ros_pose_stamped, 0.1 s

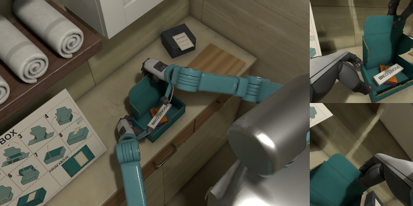R 575 -97 1066, 40 -5 -91, 91 1 40, 7, tips 15 35 125, 21 57 126, 4 57 125. L 513 28 929, 1 -63 -78, -100 -4 3, 70, tips 18 -4 124, 24 -89 125, 4 -90 125. Base. Camera 30 366 2010, 40 -35 -84, -71 -71 -4
right_pose: {position: {x: 0.5754, y: -0.0968, z: 1.0663}, orientation: {x: 0.691, y: 0.692, z: 0.127, w: 0.164}}
right_gripper: {position: 0.0071}
right_thumb: {thumb_x: 0.0150, thumb_y: 0.0349, thumb_z: 0.1248}
right_index: {index_x: 0.0208, index_y: 0.0571, index_z: 0.1256}
right_middle: {middle_x: 0.0043, middle_y: 0.0570, middle_z: 0.1255}
left_pose: {position: {x: 0.5129, y: 0.0283, z: 0.9291}, orientation: {x: 0.684, y: -0.649, z: 0.232, w: 0.240}}
left_gripper: {position: 0.0703}
left_thumb: {thumb_x: 0.0180, thumb_y: -0.0041, thumb_z: 0.1242}
left_index: {index_x: 0.0236, index_y: -0.0887, index_z: 0.1253}
left_middle: {middle_x: 0.0038, middle_y: -0.0900, middle_z: 0.1253}
base: {forward: 0.0000, left: 0.0000, turn_left: 0.000}

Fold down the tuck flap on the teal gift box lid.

right_pose: {position: {x: 0.5762, y: -0.0975, z: 1.0653}, orientation: {x: 0.687, y: 0.693, z: 0.137, w: 0.168}}
right_gripper: {position: 0.0004}
right_thumb: {thumb_x: 0.0150, thumb_y: 0.0409, thumb_z: 0.1248}
right_index: {index_x: 0.0208, index_y: 0.0510, index_z: 0.1256}
right_middle: {middle_x: 0.0043, middle_y: 0.0520, middle_z: 0.1255}
left_pose: {position: {x: 0.5103, y: 0.0275, z: 0.9149}, orientation: {x: 0.689, y: -0.648, z: 0.218, w: 0.241}}
left_gripper: {position: 0.0699}
left_thumb: {thumb_x: 0.0150, thumb_y: -0.0052, thumb_z: 0.1243}
left_index: {index_x: 0.0206, index_y: -0.0898, index_z: 0.1253}
left_middle: {middle_x: 0.0038, middle_y: -0.0902, middle_z: 0.1253}
